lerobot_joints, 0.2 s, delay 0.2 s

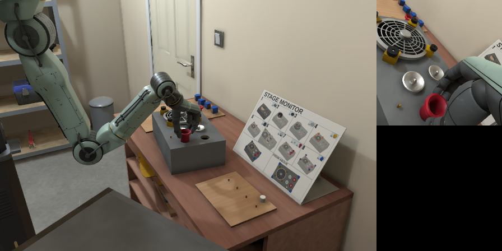R joints 23 9 125 22 -102 -26, 539 -99 164, 0 0 -100, 97 23 0, 41, tips 20 26 149, 30 86 150, 9 85 150, -14 52 67. Torso joints 714. Base. Camera -69 -1046 747, 49 75 -45, 83 -56 -2
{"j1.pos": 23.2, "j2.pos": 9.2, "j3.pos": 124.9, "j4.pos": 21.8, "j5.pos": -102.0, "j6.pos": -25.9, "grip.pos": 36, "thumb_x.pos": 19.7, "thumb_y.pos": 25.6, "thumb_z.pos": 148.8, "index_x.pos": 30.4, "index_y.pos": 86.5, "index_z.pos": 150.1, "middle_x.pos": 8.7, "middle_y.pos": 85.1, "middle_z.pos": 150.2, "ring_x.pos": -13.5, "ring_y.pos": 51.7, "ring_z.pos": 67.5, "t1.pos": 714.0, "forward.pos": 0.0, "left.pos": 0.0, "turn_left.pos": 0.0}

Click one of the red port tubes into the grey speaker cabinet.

{"j1.pos": 23.3, "j2.pos": 7.0, "j3.pos": 122.7, "j4.pos": 21.7, "j5.pos": -97.9, "j6.pos": -26.9, "grip.pos": 23, "thumb_x.pos": 21.6, "thumb_y.pos": 45.7, "thumb_z.pos": 144.6, "index_x.pos": 29.8, "index_y.pos": 76.1, "index_z.pos": 148.1, "middle_x.pos": 8.6, "middle_y.pos": 75.9, "middle_z.pos": 147.7, "ring_x.pos": -13.5, "ring_y.pos": 51.8, "ring_z.pos": 67.5, "t1.pos": 714.1, "forward.pos": 0.0, "left.pos": 0.0, "turn_left.pos": 0.0}
